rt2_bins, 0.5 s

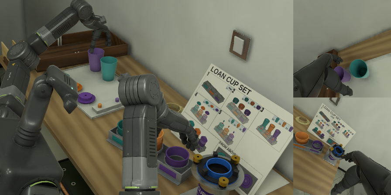R 395 -311 1123, 0 0 -100, 100 0 0, 96, tips 15 -12 123, 21 106 124, 4 106 125, -13 107 122, -28 104 102. L 611 561 994, -1 -1 -100, -92 -40 1, 91, tips 15 7 124, 23 -99 126, 6 -100 125, -10 -40 66, -21 -39 60. Base. Camera -106 -975 1759, 46 72 -51, 86 -50 8

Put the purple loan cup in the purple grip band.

0 128 128 128 128 128 128 0 128 128 128 128 128 128 128 128 128 128 128 128 128 128 128 134 174 115 128 128 130 11 128 128 128 128 128 128 128 128 128 128 128 128 128 128 128 128 128 128
